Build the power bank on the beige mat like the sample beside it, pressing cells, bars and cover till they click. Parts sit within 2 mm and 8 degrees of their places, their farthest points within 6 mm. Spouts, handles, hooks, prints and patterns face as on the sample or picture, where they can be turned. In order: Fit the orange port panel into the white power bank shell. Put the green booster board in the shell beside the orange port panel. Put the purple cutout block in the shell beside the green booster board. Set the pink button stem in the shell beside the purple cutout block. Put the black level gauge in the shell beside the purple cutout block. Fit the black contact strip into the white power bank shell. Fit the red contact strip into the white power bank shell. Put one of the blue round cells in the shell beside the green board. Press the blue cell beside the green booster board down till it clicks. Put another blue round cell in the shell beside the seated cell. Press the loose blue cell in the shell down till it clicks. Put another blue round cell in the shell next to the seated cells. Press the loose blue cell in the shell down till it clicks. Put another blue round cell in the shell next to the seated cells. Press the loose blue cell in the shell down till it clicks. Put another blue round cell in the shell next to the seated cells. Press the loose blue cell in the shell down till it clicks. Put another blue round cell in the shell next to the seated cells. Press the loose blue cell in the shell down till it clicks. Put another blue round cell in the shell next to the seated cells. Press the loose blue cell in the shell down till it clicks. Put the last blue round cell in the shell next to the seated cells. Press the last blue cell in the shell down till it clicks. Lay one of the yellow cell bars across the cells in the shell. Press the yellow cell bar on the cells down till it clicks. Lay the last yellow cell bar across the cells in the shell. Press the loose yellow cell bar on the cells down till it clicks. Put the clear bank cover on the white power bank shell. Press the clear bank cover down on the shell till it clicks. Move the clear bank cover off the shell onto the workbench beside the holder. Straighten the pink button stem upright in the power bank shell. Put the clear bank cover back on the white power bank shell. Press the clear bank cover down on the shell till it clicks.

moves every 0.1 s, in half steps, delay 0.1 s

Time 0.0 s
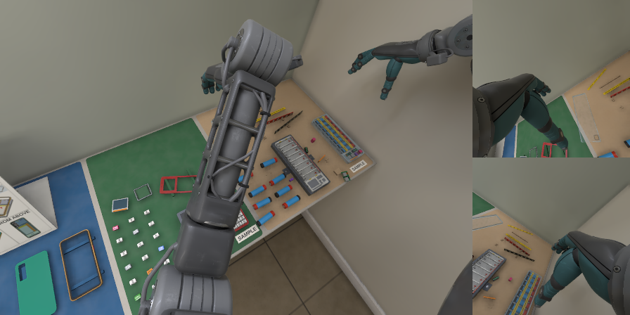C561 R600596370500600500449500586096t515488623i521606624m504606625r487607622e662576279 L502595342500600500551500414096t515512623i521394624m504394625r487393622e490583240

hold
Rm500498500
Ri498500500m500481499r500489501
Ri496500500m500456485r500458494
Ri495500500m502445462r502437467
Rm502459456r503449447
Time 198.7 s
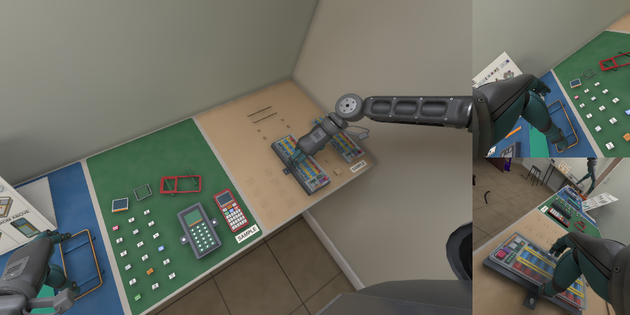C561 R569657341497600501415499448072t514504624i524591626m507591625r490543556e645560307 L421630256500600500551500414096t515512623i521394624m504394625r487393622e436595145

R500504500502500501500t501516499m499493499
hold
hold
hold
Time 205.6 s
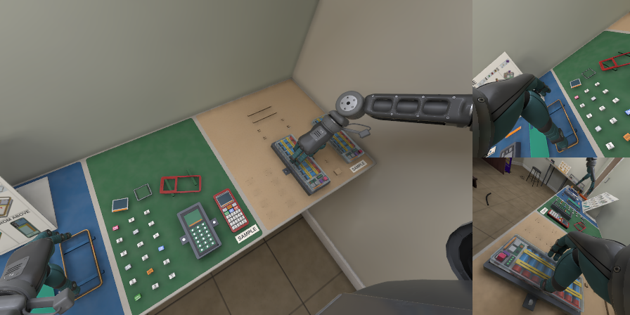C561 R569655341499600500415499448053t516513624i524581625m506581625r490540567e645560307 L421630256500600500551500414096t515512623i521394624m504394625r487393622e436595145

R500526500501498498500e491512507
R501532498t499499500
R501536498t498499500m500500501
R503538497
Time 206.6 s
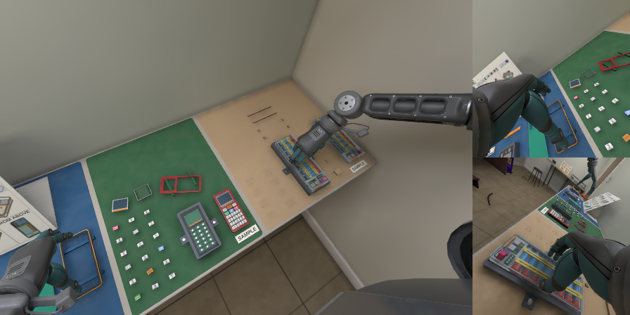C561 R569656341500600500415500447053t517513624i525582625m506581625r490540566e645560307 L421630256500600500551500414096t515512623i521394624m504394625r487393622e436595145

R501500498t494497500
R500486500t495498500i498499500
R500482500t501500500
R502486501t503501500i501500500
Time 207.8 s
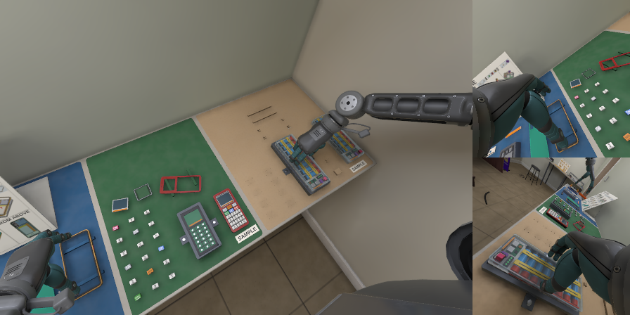C561 R569655341500600501414500449054t515512624i524581626m507581625r490540566e645559307 L421630256500600500551500414096t515512623i521394624m504394625r487393622e436595145

R500506500500498500500
R500512500500496500500i500500499
R501524498
R501534498t499501500
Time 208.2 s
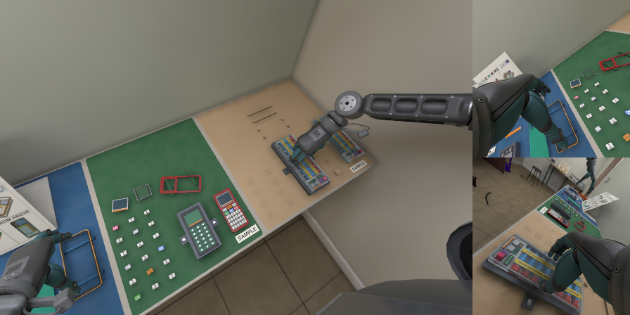C561 R568656341499600501415500448055t516511624i524582625m507581625r490540566e645560307 L421630256500600500551500414096t515512623i521394624m504394625r487393622e436595145

R501544496i499500500
R501548496m499501501
Rt497502500i498499501
R502548494t497502501m498501502
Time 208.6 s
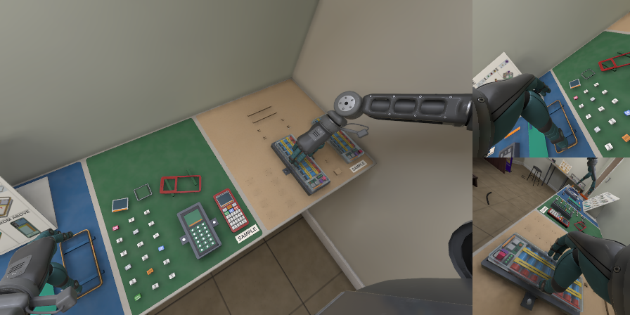C561 R568656341500600501415500447055t517511624i525582624m507581624r490540566e644561307 L422630256500600500551500414096t515512623i521394624m504394625r487393622e436595145

Rt496502501
Ri497499501
Rm498502502
R495502496500500500500t495502501i497499501 L495498496
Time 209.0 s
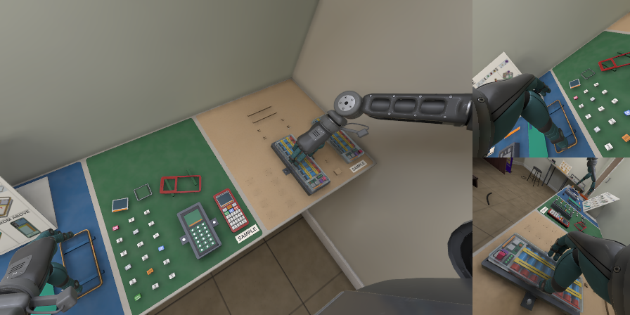C561 R569656341500600500415500447055t516512624i524582625m506581625r490540566e644561307 L422630256500600500551500414096t515512623i521394624m504394625r487393622e436595145

Rm498503502
Rt499500500
Rt501500500i501500500m501502501
Rm501501500
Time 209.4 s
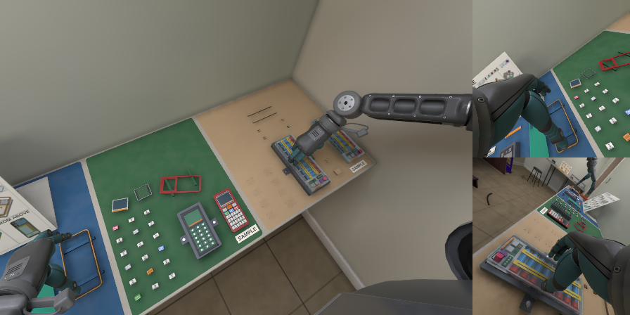C561 R568655341500600500415500447054t513513625i522581626m505582626r490540566e645560308 L421630256500600500551500414096t515512623i521394624m504394625r487393622e436595145

Rt502499499m501501500
R501506498i501501500
R501498498 L501502498
R501484498
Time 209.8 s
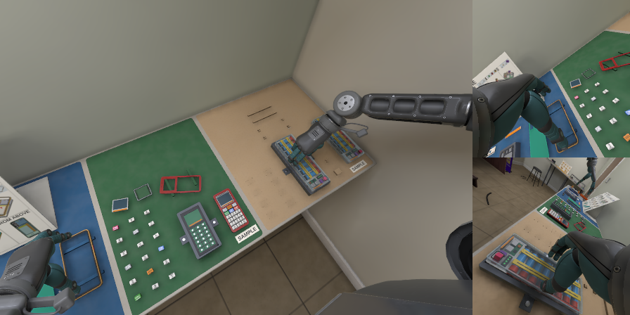C561 R568655341500600500415500447056t515512624i523582626m506583626r490540566e645560307 L421630256500600500551500414096t515512623i521394624m504394625r487393622e436595145

R501472498
R499470502m500499500
R499476502
R500484500
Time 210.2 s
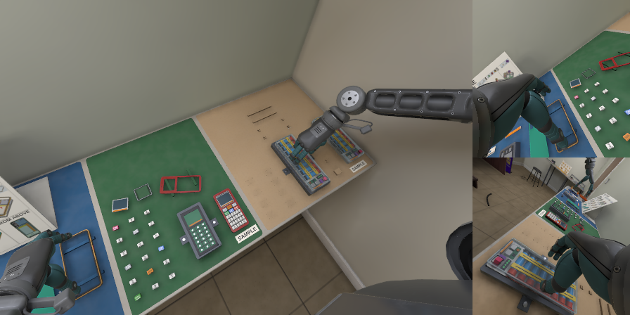C561 R568650341500600501415500447055t515512624i524582626m506582626r490540566e646557307 L421630256500600500551500414096t515512623i521394624m504394625r487393622e436595145

R501490498
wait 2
R500500500
hold
R502500501t500490501i500510500m500510500
R506502502499502502500t500485501i500515500m500515500
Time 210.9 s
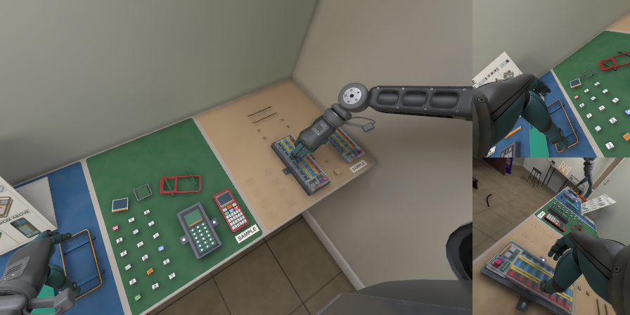C561 R568648341500600500415500447056t515511624i524582626m506582626r490540566e646556307 L421630256500600500551500414096t515512623i521394624m504394625r487393622e436595145

R506502502499504504500
R504502501
hold
hold
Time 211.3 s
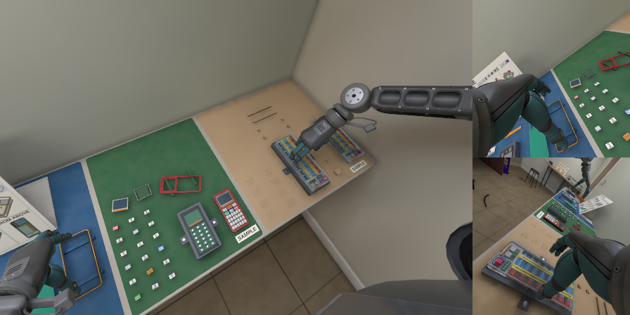C561 R569648341498600500414498449085t515497625i524597626m506597626r490540566e647555306 L421630256500600500551500414096t515512623i521394624m504394625r487393622e436595145

R498502499
hold
R500502500
hold
R500512500
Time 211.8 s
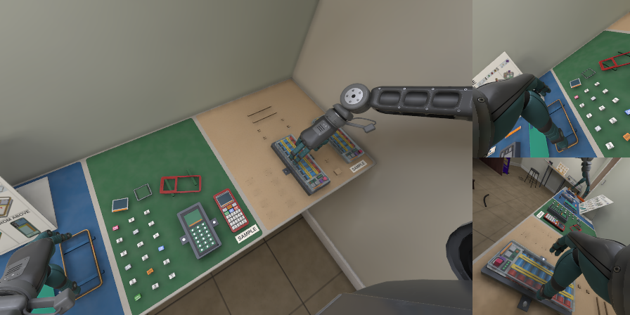C561 R568649341498600500414498449085t515497625i524597626m506597626r490540566e646555307 L421630256500600500551500414096t515512623i521394624m504394625r487393622e436595145

R500536500
R501548498
R501536498
R500518500
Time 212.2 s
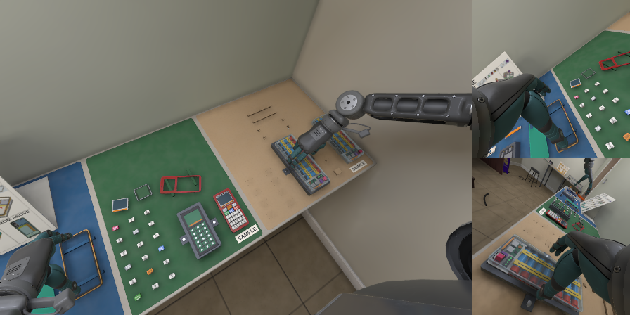C561 R568656341498600500414498449085t515497625i524597626m506597626r490540566e645560307 L421630256500600500551500414096t515512623i521394624m504394625r487393622e436595145

hold
R500502500
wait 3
R502502501
R502506501
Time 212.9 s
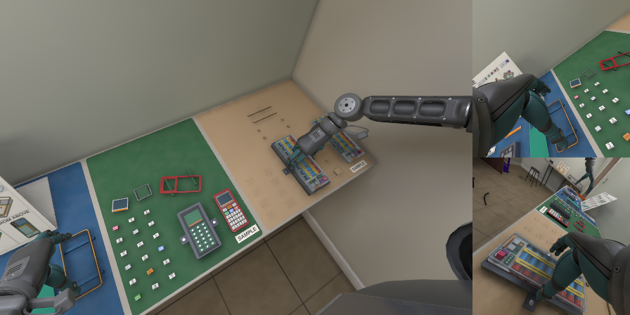C561 R568657341498600500414498449085t515497625i524597626m506597626r490540566e645561307 L421630256500600500551500414096t515512623i521394624m504394625r487393622e436595145

hold
hold
hold
Rt500503500i500496500m500496500
hold
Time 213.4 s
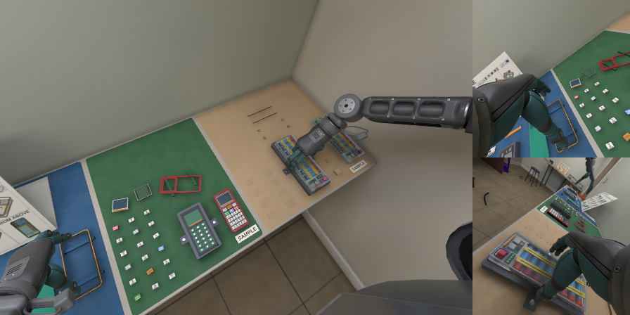C561 R569658341498600500414498449085t515497625i524597626m506597626r490540566e645561307 L421630256500600500551500414096t515512623i521394624m504394625r487393622e436595145

Rt500503500m500496500
Rt500503500i500497500m500496500
Ri500497500m500496500
Rt500503500i500497500m500496500
Rt500498500i500497500m500500499
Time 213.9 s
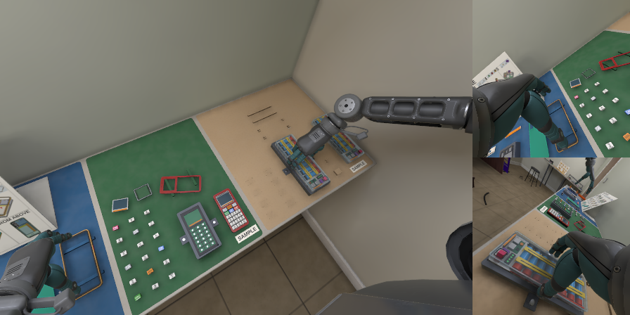C561 R569658341498600500414498449075t515501625i524591626m506591626r490540566e645561307 L421630256500600500551500414096t515512623i521394624m504394625r487393622e436595145

Rt500499500i500501500
Rt500506500i500499500m500497499r500500499
Rt500512500i500496500m500494500r500500497
Rt500515500i500493500m500492500
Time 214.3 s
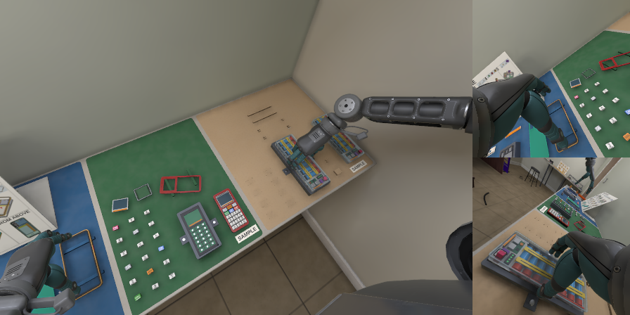C561 R569658341498600500414498449074t515502625i524591626m506590625r490540565e645561307 L421630256500600500551500414096t515512623i521394624m504394625r487393622e436595145

Rt500513501r500500497
Rt500514500i499492500m500491499r500500497
hold
Rr500500497
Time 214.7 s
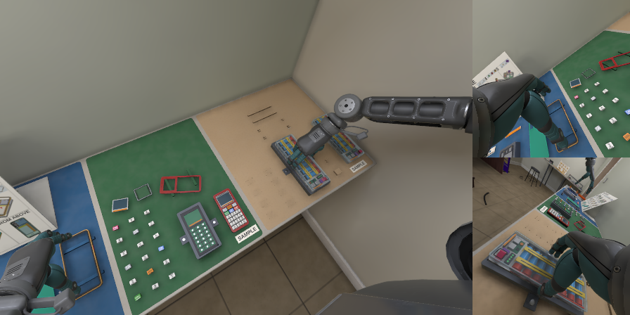C561 R569658341498600500414498449072t515503625i524589625m506589625r490540561e645561307 L421630256500600500551500414096t515512623i521394624m504394625r487393622e436595145

hold
Rt501515500i500493500r500501497
hold
hold
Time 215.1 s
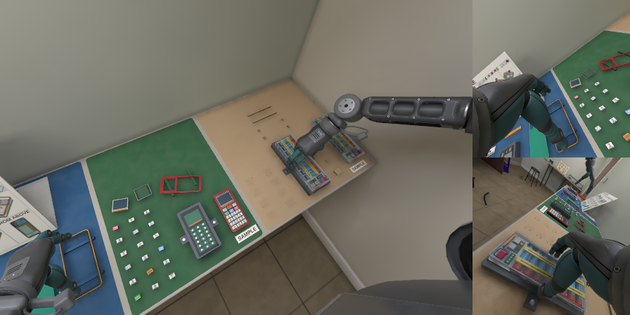C561 R569658341498600500414498449072t515502625i524589625m506589625r490541557e645561307 L421630256500600500551500414096t515512623i521394624m504394625r487393622e436595145

R502498501r500501499
hold
hold
Rr500501499
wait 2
R502498501
R502494501
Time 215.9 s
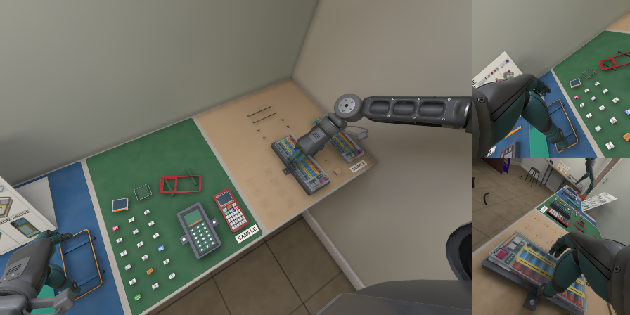C561 R569658341498600500414498449072t515503625i524589625m506589625r490543556e645561307 L421630256500600500551500414096t515512623i521394624m504394625r487393622e436595145

R500492500
R499490502
R499486502
R500482500
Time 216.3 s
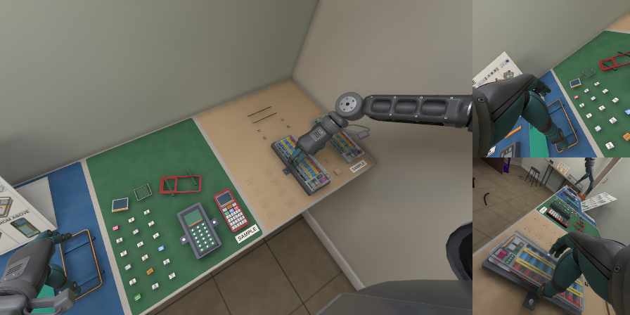C561 R569655341498600500414498449072t515502625i524589625m506589625r490543556e645560307 L421630256500600500551500414096t515512623i521394624m504394625r487393622e436595145

R500476500
R500472500
R500472500
R498476499
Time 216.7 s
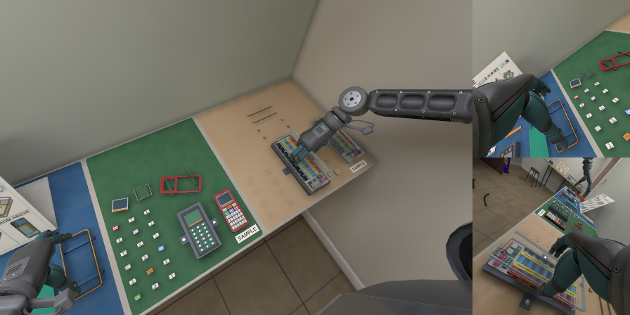C561 R569649341498600500414498449072t515502625i524589625m506589625r490543556e646556307 L421630256500600500551500414096t515512623i521394624m504394625r487393622e436595145

R500484500
hold
hold
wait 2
R501502498502498501500
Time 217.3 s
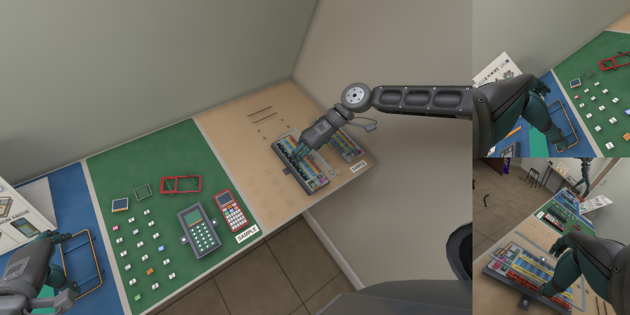C561 R569648341498600500414498449072t515502625i524589625m506589625r490543556e647555306 L421630256500600500551500414096t515512623i521394624m504394625r487393622e436595145

R499502497506496502500
R499502497
hold
hold
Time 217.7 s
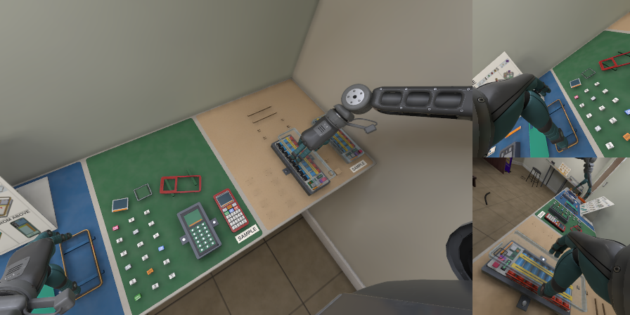C561 R569648340497600502415499447072t515502625i524589625m506589625r490543556e647554306 L421630256500600500551500414096t515512623i521394624m504394625r487393622e436595145

hold
R502488501
R496478500
R465482491
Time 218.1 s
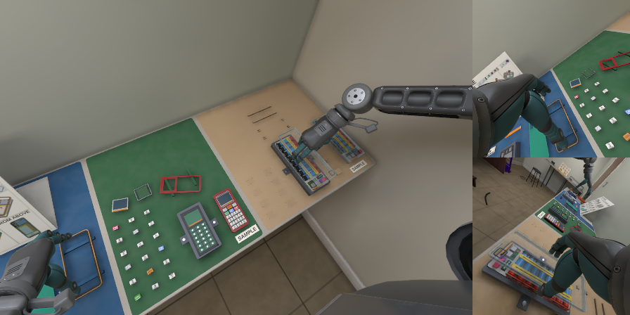C561 R569646341497600502415499447072t515502625i524589625m506589625r490543556e647553306 L421630256500600500551500414096t515512623i521394624m504394625r487393622e436595145

R430494480
R404504471499500502500
R394512469
R405540473
